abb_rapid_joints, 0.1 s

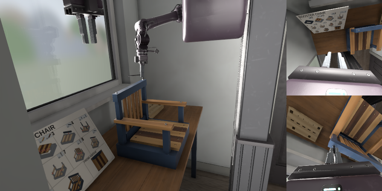R joints 90 59 -103 109 -72 -6 106, 453 -248 370, 7 5 -100, -56 83 0, 5. L joints 140 53 -122 122 -84 29 -43, 402 239 575, 0 0 -100, -24 -97 0, 20. Torso joints 945. Base. Camera 12 694 546, 41 -87 -29, -91 -41 -7
T_ROB_R: MoveAbsJ [89.6,58.7,-103.5,109.1,-71.9,-6.2,105.6], vmax, fine, tool0;
T_ROB_R: g_MoveTo 4.5;
T_ROB_L: MoveAbsJ [140.1,53.4,-122.2,121.6,-84.0,28.8,-42.5], vmax, fine, tool0;
T_ROB_L: g_MoveTo 20.5;
Set_torso [945.2];
Set_base [0.0,0.0,0.0];

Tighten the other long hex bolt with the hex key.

T_ROB_R: MoveAbsJ [90.8,58.3,-105.0,109.4,-71.6,-6.7,115.7], vmax, fine, tool0;
T_ROB_R: g_MoveTo 4.1;
T_ROB_L: MoveAbsJ [140.2,53.3,-122.2,121.5,-84.1,28.9,-42.5], vmax, fine, tool0;
Set_torso [944.4];
